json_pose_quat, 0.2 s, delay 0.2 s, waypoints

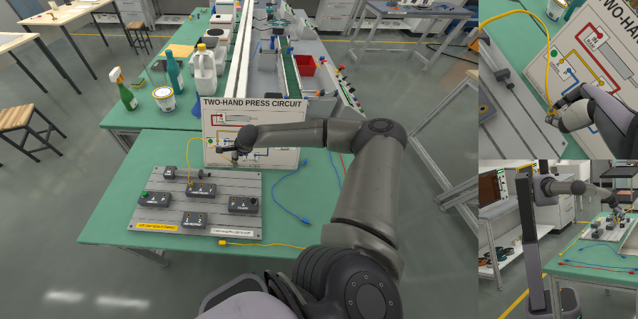R 509 -203 116, -14 22 -97, 93 -30 -20, 4, tips 12 26 104, 14 46 106, 6 38 53, -9 36 47. Base. Camera 119 -35 669, 56 -27 -79, -44 -90 0
{"arm": {"position": [0.509, -0.203, 0.116], "rotation": [0.129, -0.807, -0.577, -0.008], "gripper": 0.004, "thumb": [0.012, 0.026, 0.104], "index": [0.014, 0.046, 0.106], "middle": [0.006, 0.038, 0.053], "ring": [-0.009, 0.036, 0.047]}, "base": [0.000, 0.000, 0.000]}

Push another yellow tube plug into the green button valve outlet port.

{"arm": {"position": [0.545, -0.101, 0.129], "rotation": [0.200, -0.769, -0.594, -0.125], "gripper": 0.000, "thumb": [0.016, 0.053, 0.092], "index": [0.019, 0.020, 0.092], "ring": [-0.009, 0.035, 0.047]}}
